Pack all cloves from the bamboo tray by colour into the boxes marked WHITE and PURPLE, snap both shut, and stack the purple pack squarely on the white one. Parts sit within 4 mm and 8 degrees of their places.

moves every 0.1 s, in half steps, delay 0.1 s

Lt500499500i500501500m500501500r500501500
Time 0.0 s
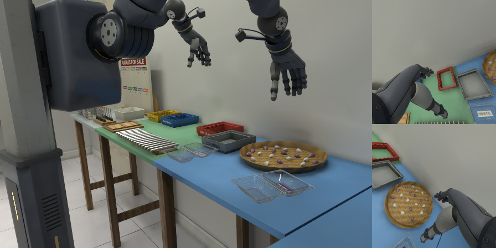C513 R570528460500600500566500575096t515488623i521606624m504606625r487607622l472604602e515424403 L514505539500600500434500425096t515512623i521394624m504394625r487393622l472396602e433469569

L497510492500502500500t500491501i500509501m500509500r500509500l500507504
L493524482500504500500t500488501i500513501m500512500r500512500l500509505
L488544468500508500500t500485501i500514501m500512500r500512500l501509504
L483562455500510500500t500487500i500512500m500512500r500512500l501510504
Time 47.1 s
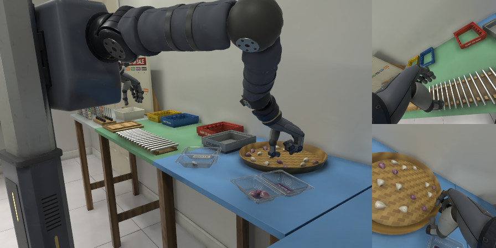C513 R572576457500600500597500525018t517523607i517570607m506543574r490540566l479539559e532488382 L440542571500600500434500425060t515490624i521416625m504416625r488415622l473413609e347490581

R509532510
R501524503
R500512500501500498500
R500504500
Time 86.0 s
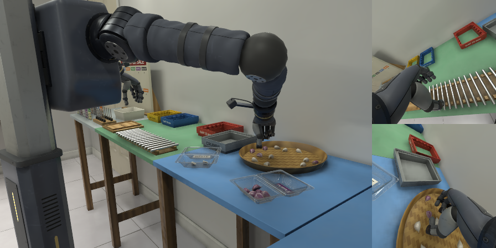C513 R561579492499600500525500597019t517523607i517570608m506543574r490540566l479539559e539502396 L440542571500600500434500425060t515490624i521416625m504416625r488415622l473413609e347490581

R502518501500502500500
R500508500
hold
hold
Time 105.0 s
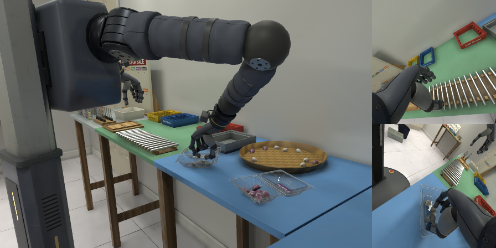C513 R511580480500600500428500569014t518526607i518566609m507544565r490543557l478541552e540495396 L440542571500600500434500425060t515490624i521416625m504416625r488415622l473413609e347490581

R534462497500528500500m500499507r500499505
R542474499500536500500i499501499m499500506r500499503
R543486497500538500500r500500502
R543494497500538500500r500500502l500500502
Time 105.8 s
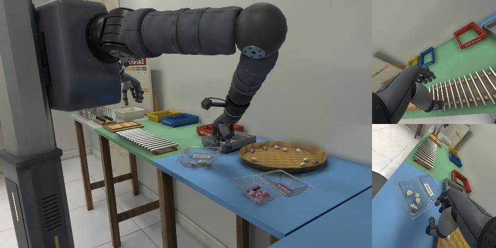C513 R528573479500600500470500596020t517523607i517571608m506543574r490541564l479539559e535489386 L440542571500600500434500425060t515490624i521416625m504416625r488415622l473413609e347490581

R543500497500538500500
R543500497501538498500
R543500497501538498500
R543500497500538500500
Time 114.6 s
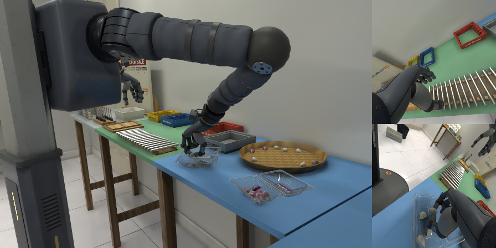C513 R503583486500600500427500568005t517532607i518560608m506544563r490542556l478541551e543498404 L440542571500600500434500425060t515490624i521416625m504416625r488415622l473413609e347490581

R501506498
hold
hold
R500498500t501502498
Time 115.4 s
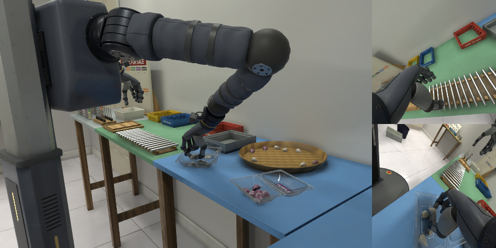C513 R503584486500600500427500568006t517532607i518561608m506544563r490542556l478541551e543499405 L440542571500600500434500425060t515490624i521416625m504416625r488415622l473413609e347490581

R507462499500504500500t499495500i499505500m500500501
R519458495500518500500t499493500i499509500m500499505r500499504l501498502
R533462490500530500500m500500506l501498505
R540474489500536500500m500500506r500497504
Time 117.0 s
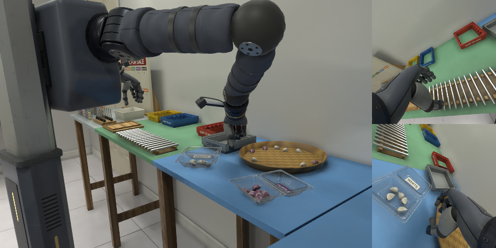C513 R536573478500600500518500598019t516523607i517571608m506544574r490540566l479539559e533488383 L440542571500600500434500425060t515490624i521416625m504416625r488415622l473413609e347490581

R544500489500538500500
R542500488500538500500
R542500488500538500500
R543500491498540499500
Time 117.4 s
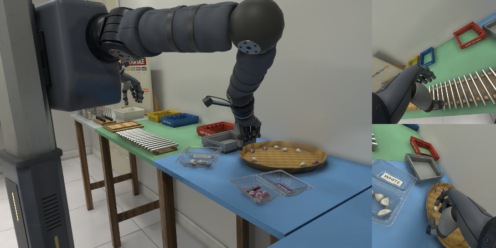C513 R546573475500600500545500589019t516523607i517571608m506544574r490540566l479539559e532488382 L440542571500600500434500425060t515490624i521416625m504416625r488415622l473413609e347490581

R543498491498540499500
R544498489500538500500
R542500488500538500500
R542500490500538500500
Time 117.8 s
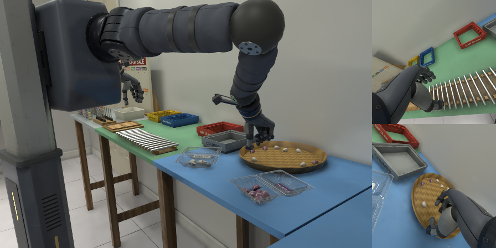C513 R555573473500600500567500575019t516523607i517571608m506544574r490540566l479539559e533488383 L440542571500600500434500425060t515490624i521416625m504416625r488415622l473413609e347490581

R543500491500538500500
R544500489500538500500
R542500488499538497500
R542500490499538497500
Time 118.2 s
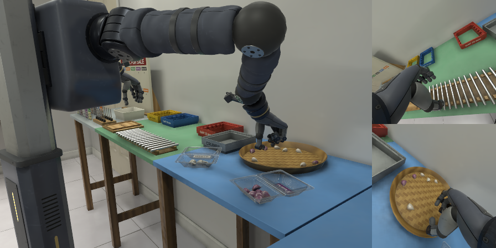C513 R564573471499600500585500552019t516523607i517571608m506544574r490540566l479539559e534489385 L440542571500600500434500425060t515490624i521416625m504416625r488415622l473413609e347490581

R543500491500538500500e513504519
R544500489500538500500e515500522
R544498489500538500500
R542500488500538500500
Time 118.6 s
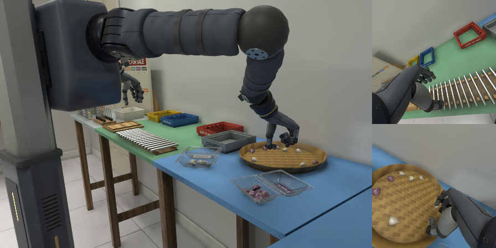C513 R574573468500600500597500525019t516523607i517571608m506544574r490540566l479539559e537490389 L440542571500600500434500425060t515490624i521416625m504416625r488415622l473413609e347490581

R542502488498536499500
R542508490498536499500
R542514490500536500500
R536526492500532500500
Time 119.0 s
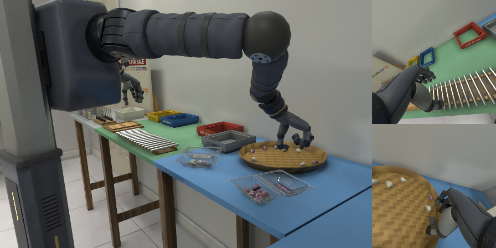C513 R583575466500600500600500497019t516523607i517571608m506544574r490540566l479539559e539492394 L440542571500600500434500425060t515490624i521416625m504416625r488415622l473413609e347490581

R529534493500526500500
R518536495500516500500
R508530497
R502518501
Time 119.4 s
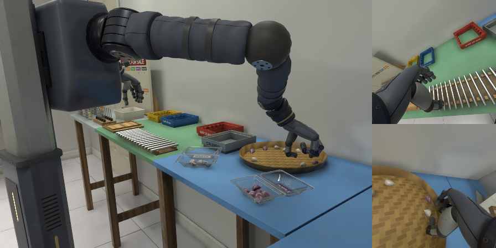C513 R589582465500600500598501481019t516523607i517571608m506544574r490540566l479539559e542495400 L440542571500600500434500425060t515490624i521416625m504416625r488415622l473413609e347490581

R498508499500502500500
hold
hold
hold
R502514501t501505500i500494500
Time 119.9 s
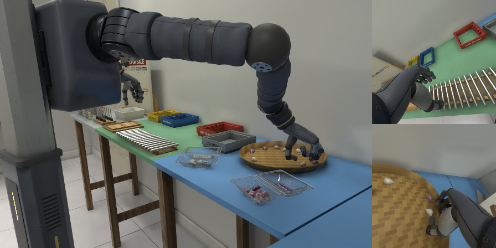C513 R589583465500600500598501480019t516523607i517571608m506544574r490540566l479539559e542497402 L440542571500600500434500425060t515490624i521416625m504416625r488415622l473413609e347490581

R502526501
R500526500i501494500
R500520500i501494499
Rt500501500i501494500
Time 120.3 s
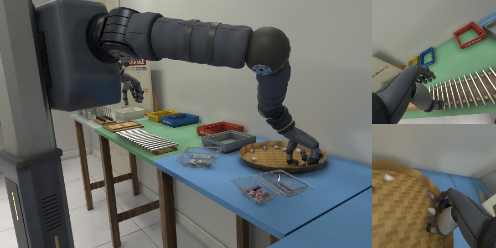C513 R589588465499600500598501480012t517527607i517565608m506544574r490540566l479539559e542498403 L440542571500600500434500425060t515490624i521416625m504416625r488415622l473413609e347490581

R498506499t500502500i500495500
Rt500503500i500495500
Rt500504500i500495500
Rt500501499i500499499
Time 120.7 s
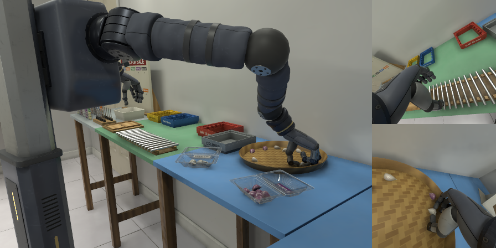C513 R589588465500600500598500480007t517530607i518559608m506544574r490540566l479539559e542499404 L440542571500600500434500425060t515490624i521416625m504416625r488415622l473413609e347490581

Rt501503498i501497498m500500499r500500499l500500499
Rt501504497i501496497m500500497r500500497l500500497
R498504499t501505498i501495498
R498496499m500500497r500500497l501500497
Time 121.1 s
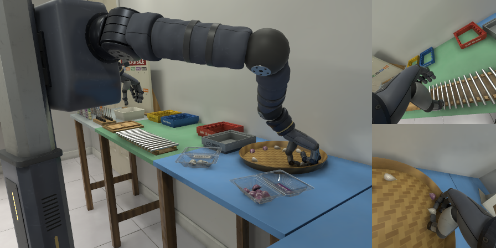C513 R589588465500600500598500480005t518531607i519558607m506544573r490540565l479539558e542499404 L440542571500600500434500425060t515490624i521416625m504416625r488415622l473413609e347490581

R499486497500500500500m500500497r500500497
R498464499500498500500t500503498i500496499m500500497l501501498
R492448503500494500500t500502498i500497500m500500497r500501497l500501498
R470444509500482500500r500501499
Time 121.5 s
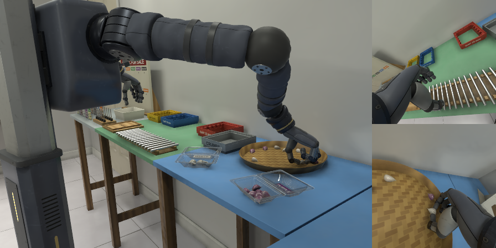C513 R589585465500600500598500481004t518531608i518558608m506544569r490540561l479539555e542497402 L440542571500600500434500425060t515490624i521416625m504416625r488415622l473413609e347490581

R451450511500472500500r500502499
R442464514500466500500m500500501r499501500l500500501
R439482515500462500500
R439494515502462501500
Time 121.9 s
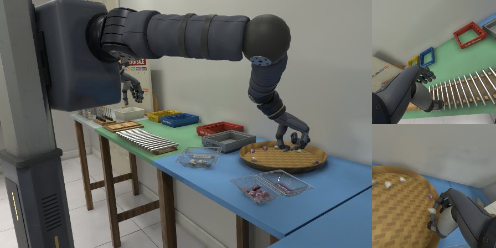C513 R580574467500600500600500499005t518531607i518559609m506544567r490541559l479540554e539493395 L440542571500600500434500425060t515490624i521416625m504416625r488415622l473413609e347490581

R439498515502462501500
R439500515500462500500
R438500517499462502500
R439500515499464502500
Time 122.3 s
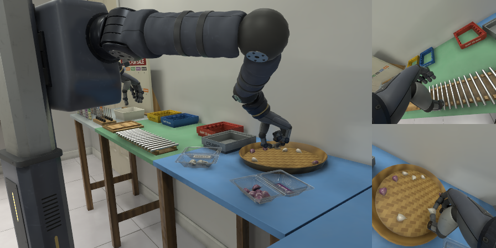C513 R566573470501600500596499528005t518531607i518559609m506544568r490541560l478540555e537491389 L440542571500600500434500425060t515490624i521416625m504416625r488415622l473413609e347490581

R439500515500464500500
R439500515500462500500
R439502515502462501500
R439502515502462501500
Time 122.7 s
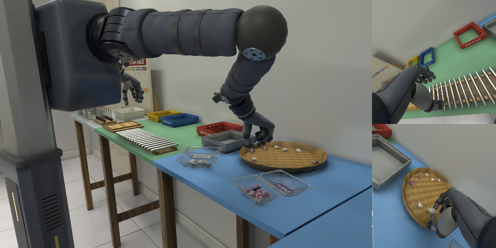C513 R553573474500600500584500554005t518531607i518559609m506544568r490541560l478540555e535490387 L440542571500600500434500425060t515490624i521416625m504416625r488415622l473413609e347490581

R439500515500462500500
R439500515499464502500
R438500517499464502500
R438500517500462500500
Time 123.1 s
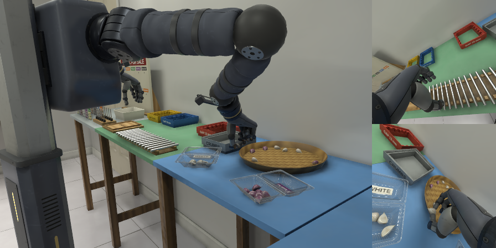C513 R539573477500600500565500576005t518531607i518559609m506544568r490541560l478540555e534490386 L440542571500600500434500425060t515490624i521416625m504416625r488415622l473413609e347490581

R439502515500462500500
R439506515502464501500
R442512514502464501500e511504520
R449522512500470500500e516506524
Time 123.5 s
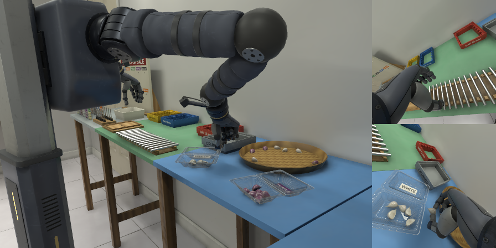C513 R525574481500600500541500591005t518531607i518559609m506544568r490541560l478540555e535492387 L440542571500600500434500425060t515490624i521416625m504416625r488415622l473413609e347490581

R463530510500476500500e510518522
R479536504e507520518
R493532501499496502500
R500518500
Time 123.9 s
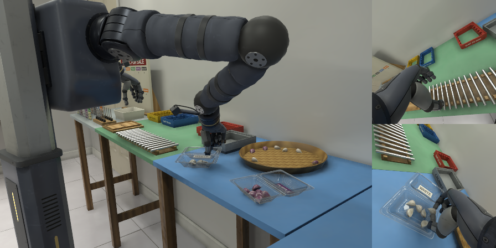C513 R517580483500600500524500597005t518531607i518559609m506544568r490541560l478540555e538495392 L440542571500600500434500425060t515490624i521416625m504416625r488415622l473413609e347490581

hold
hold
hold
Rt500501499i501498499
R502498501t499500500i500499500
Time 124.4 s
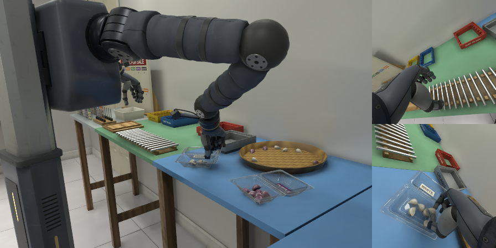C513 R517582483500600500524500597005t518531607i518559609m506544568r490541560l478540555e538495393 L440542571500600500434500425060t515490624i521416625m504416625r488415622l473413609e347490581

Rt500498500i500502500
R500494500t500497500i499503500
R502480501t500495501i499504500
R509468504500502500500t500492500i499510499m500500502r500500502l500500502
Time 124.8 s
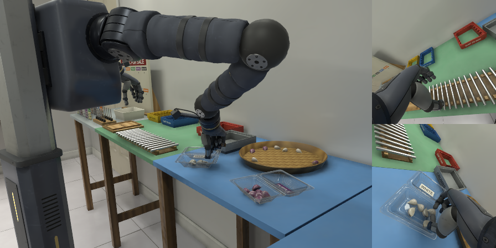C513 R517582483500600500524500597008t517530608i518561609m506544568r490541560l478540555e538495393 L440542571500600500434500425060t515490624i521416625m504416625r488415622l473413609e347490581

R534464517500508500500t500495500i499509499m500500504r500498503l500499503
R561468531500514500500t499498498m500500505r500498503
R580478542500516500500r500499503l501499503
R587490547500518500500m500500502l501500502
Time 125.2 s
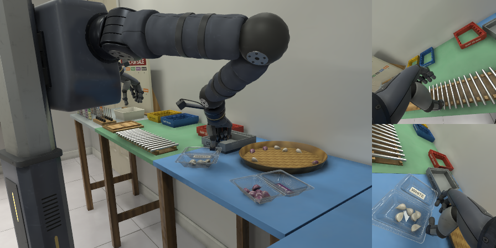C513 R524575486500600500530500595019t517523607i517570608m506544572r490540563l478539557e538493393 L440542571500600500434500425060t515490624i521416625m504416625r488415622l473413609e347490581

R588498548501518498500m500500501
R587506545501518498500m500500501r500501502
R580520542500518500500
R567534536500514500500e517512551
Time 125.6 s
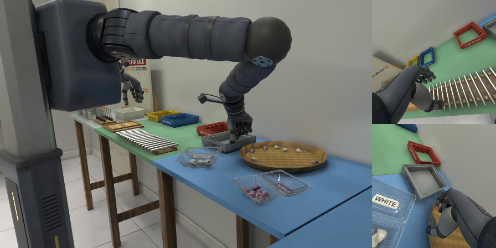C513 R543574496500600500542500591019t516523606i517571608m506544574r490540565l479539559e542494400 L440542571500600500434500425060t515490624i521416625m504416625r488415622l473413609e347490581

R542544523501508498500
R518548508501504498500
R503540499
R501524498
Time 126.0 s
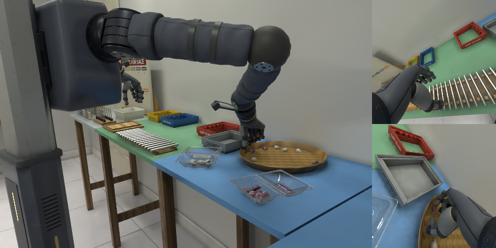C513 R553583502500600500549500587019t516523606i517571608m506544574r490540566l479539559e544498409 L440542571500600500434500425060t515490624i521416625m504416625r488415622l473413609e347490581

R501512498
R505506498
R513502495
R518502488
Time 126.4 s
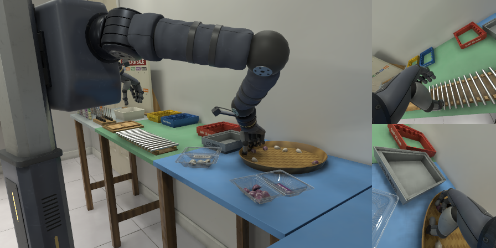C513 R554587501500600500549500587019t516523606i517571608m506544574r490540566l479539559e544499409 L440542571500600500434500425060t515490624i521416625m504416625r488415622l473413609e347490581

R522502484
R523500486
R516484494500498500500
R504472500500492500500
